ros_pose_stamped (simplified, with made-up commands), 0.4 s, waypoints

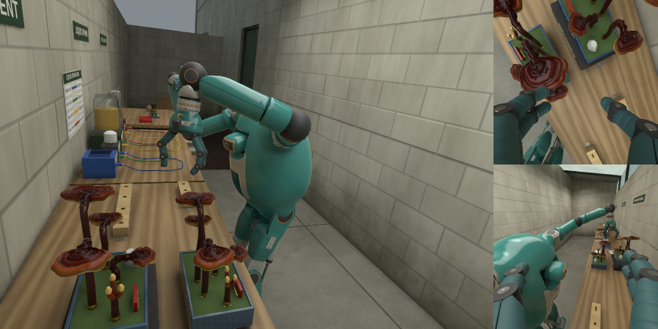R 301 -248 489, -18 98 -7, 98 18 2, 126, tips 0 -75 146, 12 74 147, -12 74 147. L 481 444 343, 14 9 -99, 82 -56 7, 70, tips 0 44 146, 12 -43 146, -12 -42 147. Base. Camera 634 1211 616, -40 -86 -31, -92 39 10
right_pose: {position: {x: 0.3013, y: -0.2478, z: 0.4887}, orientation: {x: -0.464, y: -0.566, z: -0.440, w: 0.519}}
right_gripper: {position: 0.1261}
right_thumb: {thumb_x: 0.0000, thumb_y: -0.0749, thumb_z: 0.1456}
right_index: {index_x: 0.0115, index_y: 0.0736, index_z: 0.1467}
right_middle: {middle_x: -0.0115, middle_y: 0.0736, middle_z: 0.1467}
left_pose: {position: {x: 0.4807, y: 0.4438, z: 0.3431}, orientation: {x: -0.880, y: -0.468, z: -0.080, w: 0.006}}
left_gripper: {position: 0.0695}
left_thumb: {thumb_x: 0.0000, thumb_y: 0.0438, thumb_z: 0.1456}
left_index: {index_x: 0.0115, index_y: -0.0433, index_z: 0.1464}
left_middle: {middle_x: -0.0115, middle_y: -0.0423, middle_z: 0.1467}
base: {forward: 0.0000, left: 0.0000, turn_left: 0.000}

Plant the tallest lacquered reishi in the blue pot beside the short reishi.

right_pose: {position: {x: 0.3017, y: -0.2478, z: 0.4888}, orientation: {x: -0.465, y: -0.566, z: -0.440, w: 0.519}}
left_pose: {position: {x: 0.4939, y: 0.3575, z: 0.3423}, orientation: {x: -0.880, y: -0.467, z: -0.089, w: 0.007}}
left_gripper: {position: 0.0704}
left_thumb: {thumb_x: 0.0000, thumb_y: 0.0441, thumb_z: 0.1456}
left_index: {index_x: 0.0115, index_y: -0.0430, index_z: 0.1464}
left_middle: {middle_x: -0.0115, middle_y: -0.0427, middle_z: 0.1467}
base: {forward: 0.0001, left: 0.0001, turn_left: 0.000}
